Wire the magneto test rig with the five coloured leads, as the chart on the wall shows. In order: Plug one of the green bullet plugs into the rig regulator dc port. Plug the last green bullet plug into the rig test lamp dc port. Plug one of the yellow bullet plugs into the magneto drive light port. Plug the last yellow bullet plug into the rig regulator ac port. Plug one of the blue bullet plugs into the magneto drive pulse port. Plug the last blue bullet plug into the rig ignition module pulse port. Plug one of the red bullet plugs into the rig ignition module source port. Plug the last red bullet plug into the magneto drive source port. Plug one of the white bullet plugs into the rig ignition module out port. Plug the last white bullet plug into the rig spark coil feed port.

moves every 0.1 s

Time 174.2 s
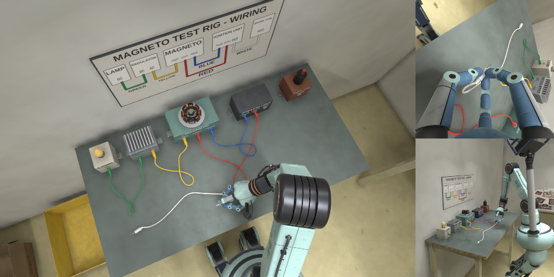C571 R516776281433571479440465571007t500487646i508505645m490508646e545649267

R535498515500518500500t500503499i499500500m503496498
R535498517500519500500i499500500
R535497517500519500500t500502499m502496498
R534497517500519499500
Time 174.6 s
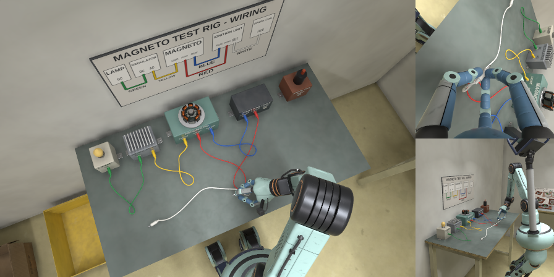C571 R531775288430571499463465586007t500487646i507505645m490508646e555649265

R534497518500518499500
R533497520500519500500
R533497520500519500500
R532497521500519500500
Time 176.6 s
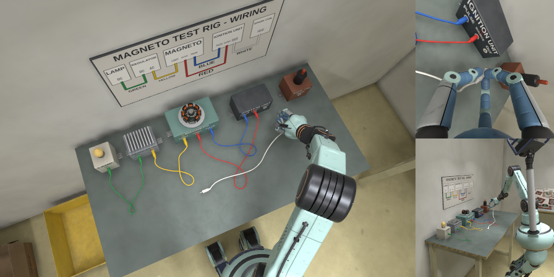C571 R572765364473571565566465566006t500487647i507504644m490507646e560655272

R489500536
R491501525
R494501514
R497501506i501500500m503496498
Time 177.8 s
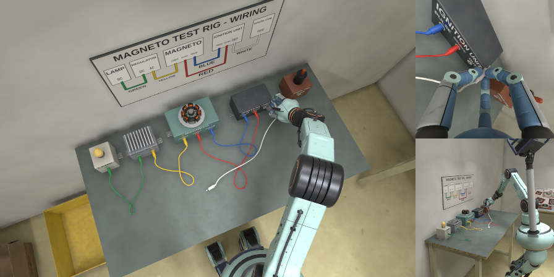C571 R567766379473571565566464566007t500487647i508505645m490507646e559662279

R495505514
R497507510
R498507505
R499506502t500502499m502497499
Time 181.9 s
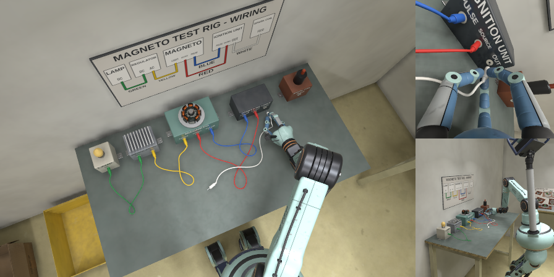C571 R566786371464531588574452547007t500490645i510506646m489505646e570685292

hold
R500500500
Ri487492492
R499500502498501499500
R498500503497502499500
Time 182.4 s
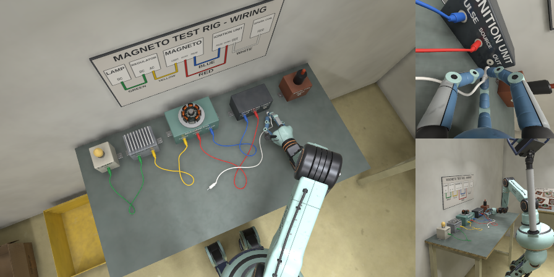C571 R566786371465532588574452547007t500490646i511507646m489505646e570684292

R497500503497503499500
R498500503497503499500
R499499503498501499500
R499500503
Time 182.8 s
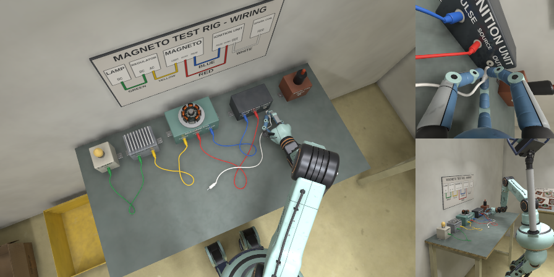C571 R565786373468536588575453547007t500490646i511507646m489505646e567682292

R498500503
R498500504
R499500505
R498500505m515490490
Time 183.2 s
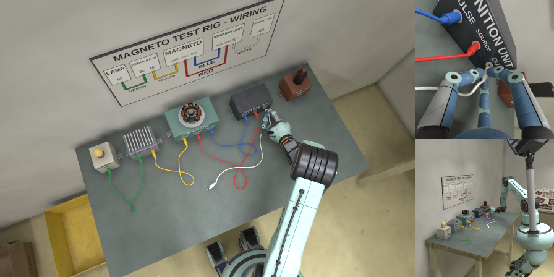C571 R565786374468536587575453547007t500490646i510507646m489505646e567683292

R497500505t499511494i486492492m516489490
R497500507t499513492i485491490m518489488
R497500509t499515492i483490489m520488487
R496500508t499515491i482489488m521488485
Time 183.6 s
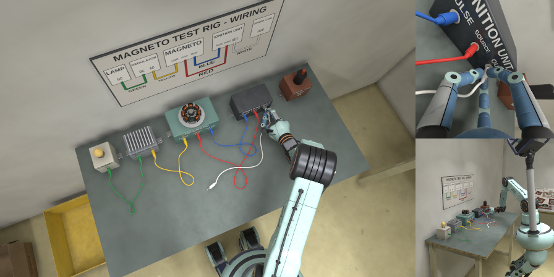C571 R564786376468536587575453547007t500490645i510506645m488504646e566683293

R496500509t499515491
R496500510i484489489
R496500510
hold
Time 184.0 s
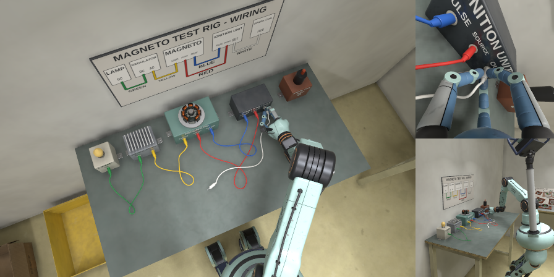C571 R563786377468536587575453547007t500490645i509506645m488504646e565683293

R499500504t500514492i482488487m523490486
R500501501
R500501499
R501500498
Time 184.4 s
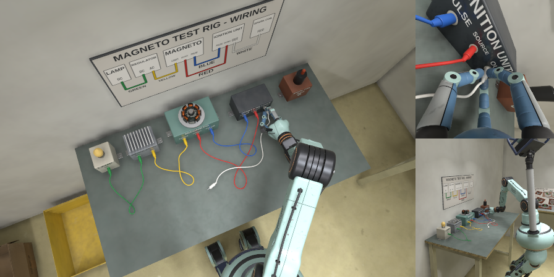C571 R563786377468536588575453547007t500490645i509507645m489505646e565683293

R501500498
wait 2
R500500499t500507497i490494495m512494494
Rt500501500i499500500m500499500
Rt500498500i502501500m498501500
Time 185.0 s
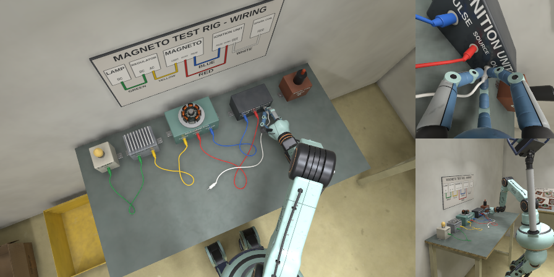C571 R564786377468536588575453547009t500489646i511507646m487505647e566683293

R500500500t500496499i503502499m497502499
Rt500496499i503501499m497502499
Rt500497500
Rt500498501i502501501m498502501
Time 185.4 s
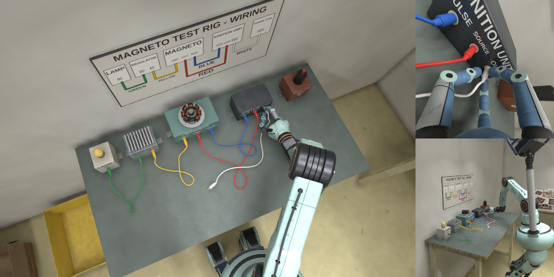C571 R564786377468536587575453547017t500484645i513509645m484507646e566683293

R501499498t500497502i503501501
R502498495t500497501m499502500
R503496492498500499500
R504494489496500499500
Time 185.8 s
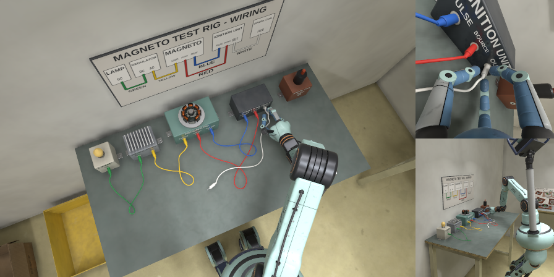C571 R565785374468538587575453548021t500481646i516510646m484509646e566681292

R505491487494500498500t500499500i501500500
R505487485492500496500
R501484483494498497500
R496484480497495499500
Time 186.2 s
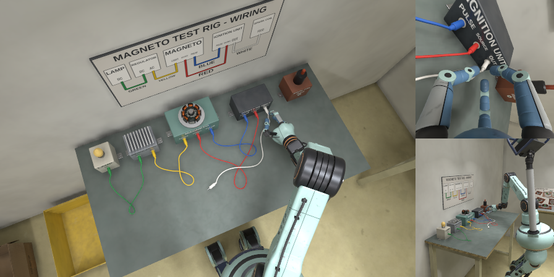C571 R566780368469546583572455552022t500481646i517510646m483509646e565672286

R490487477499489500500
R486489476499484500500
R486492479498482500500
R487495482498481500500
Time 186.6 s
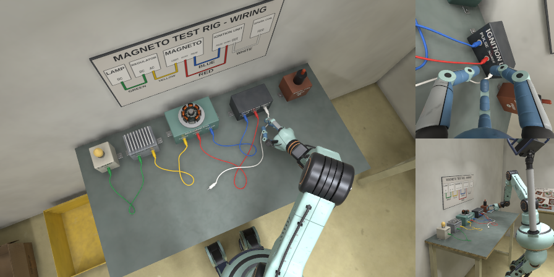C571 R560775357451548572558456569023t500481646i517510646m483509646e567666281

R487497484499480500500
R487497484499480499500
R487498484499481499500
R486498485499481500500
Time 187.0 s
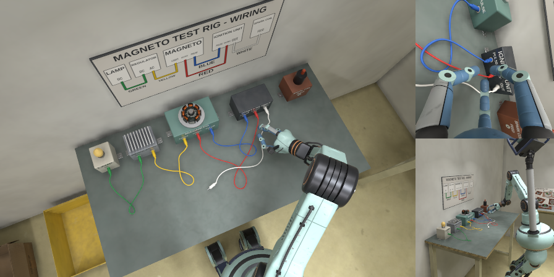C571 R553774349434550555535456582023t500481646i517510646m483509646e569666280

R486499484499480500500
R486499485499480499500
R485499485499481499500
R485499485499481499500
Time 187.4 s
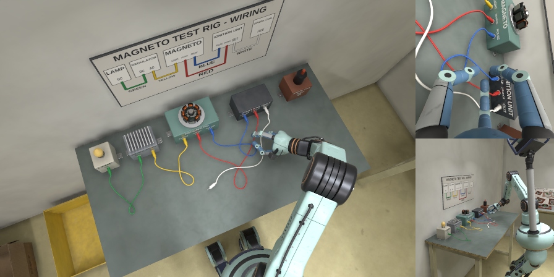C571 R547774342421552533510457590023t500481646i517510646m483509646e569668282

R486500485499481499500
R485500485500481499500
R484500485500482499500
R484501485499481499500
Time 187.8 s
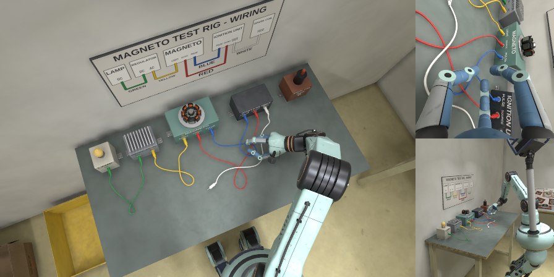C571 R541774335417554513487457589023t500481646i517510646m483509646e566669284

R485501485499481499500
R485501486500481499500
R484502485500481499500
R484502485500481498500
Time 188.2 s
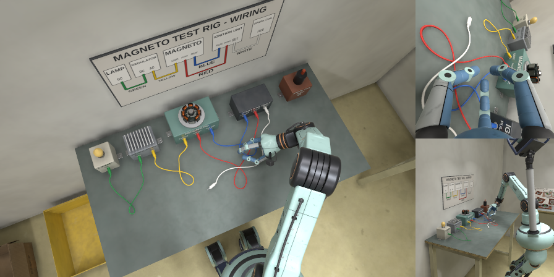C571 R533775327418555486458458581023t500481646i517510646m483509646e562671286

R484502486500482498500
R484503485500482499500
R484504485501481499500
R483504485501481499500
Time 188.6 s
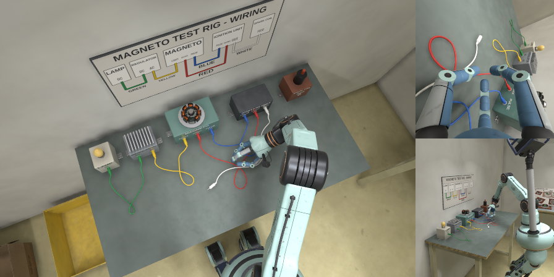C571 R526776320426558465436459565023t500481646i517510646m483509646e556673289

R480505482500481499500
R478508479500482499500
R475513476500487499500
R474517476500493499500
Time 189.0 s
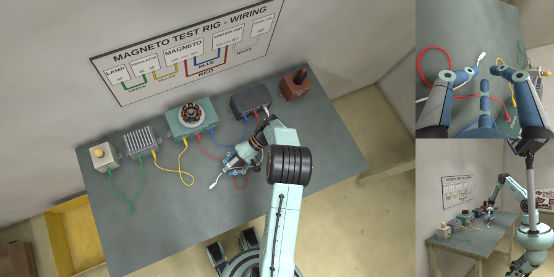C571 R516781310437559449423460550023t500481646i517510646m483509646e547674290

R481516482
R489513489500499500500
R495508495
hold
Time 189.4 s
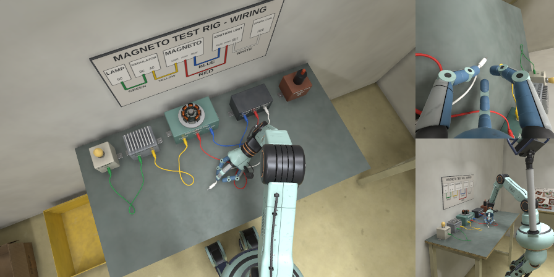C571 R512785306438559448422460548023t500481646i517510646m483509646e544675292

R500500500
hold
R500500499
R495503495
R489505490
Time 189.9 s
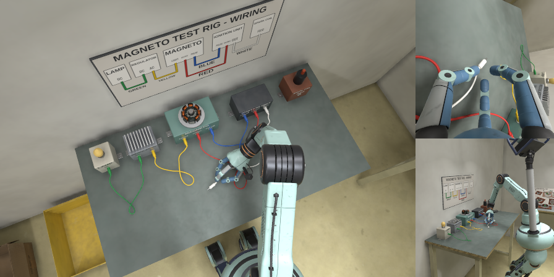C571 R511786304438559448422460548023t500481646i517510646m483509646e543675291

R486508487
R487511488
R490512491
R494512494t500503500i497499500m503499500
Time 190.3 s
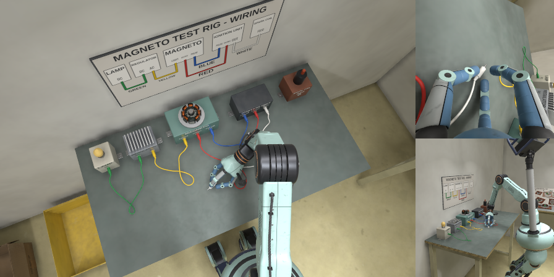C571 R505791300438559448422460548022t500481646i517510646m483509646e540676292

R497509496t500502499i496498498m504498498
R499505499t500503500i497498500m503498500
R500502500t500503501i497498501m503498501
R500502501
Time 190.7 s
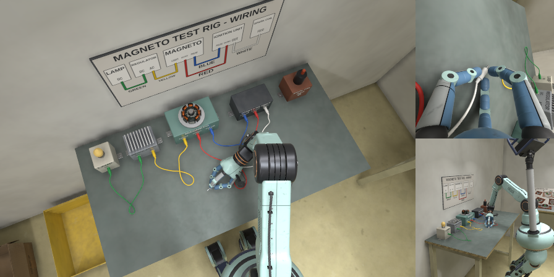C571 R505793299438559448422460548014t500486646i513508647m487508646e540678293

Rt500503501i496498501m503498501
Rt500500499i497498498m502498498
R499502500t500502498i496497496m504496496
Ri497498497
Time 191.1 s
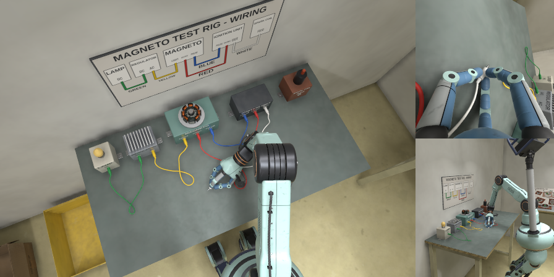C571 R505793299438559448422460548008t500487645i509505644m489508646e540678293

Rt500504500i496498499m505495498
hold
hold
R499499500
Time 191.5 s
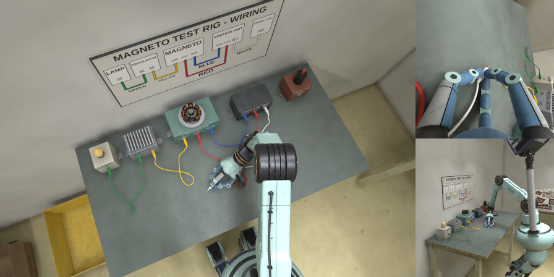C571 R505793299438559448422460548005t500488646i506503644m489508647e540678293

R500496501
R505490504t500502498i501500500m504494497
R513484509i502501500m502495498
R525481517t500503498
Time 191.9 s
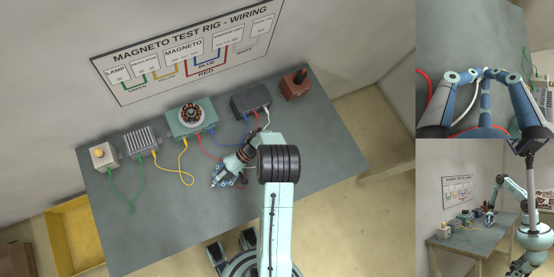C571 R509788302438559448422460548006t500487646i506504644m490507646e541675292

R535481525500501500500
R541483530500504500500
R542486530500507500500
R539488528501512499500
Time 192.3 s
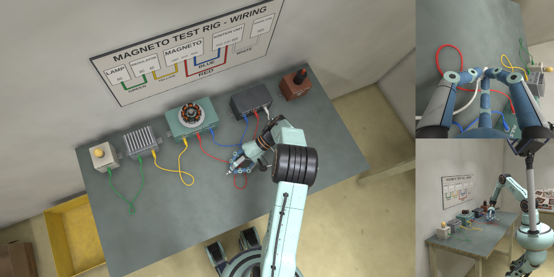C571 R527781315434559454426460554007t500487646i507504644m490507646e551675291

R535490524501517499500
R531492521501519499500
R528493519501519498500m502495499
R527494519500519498500
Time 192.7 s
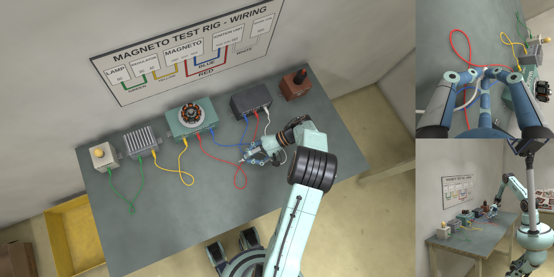C571 R540777324425561475443461572007t500487646i507504644m489507647e561673288

R526494518500519499500
R526494518501519498500
R526494518501519498500
R526494519500519498500
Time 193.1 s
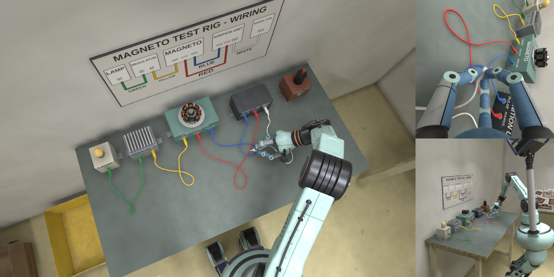C571 R551774333423563497465461586007t500487646i507504644m489507647e568671285

R526494519500519499500
R526494519500519498500
R525495519500519498500
R525495519500519498500
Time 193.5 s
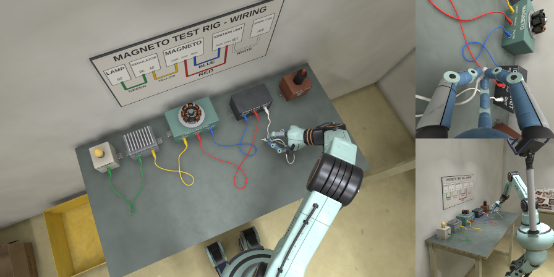C571 R563772342426565519490462592007t500487646i507504644m489507647e573669281

R526495519500519498500
R526495520500519498500
R525495520500519499500
R525495520499520499500
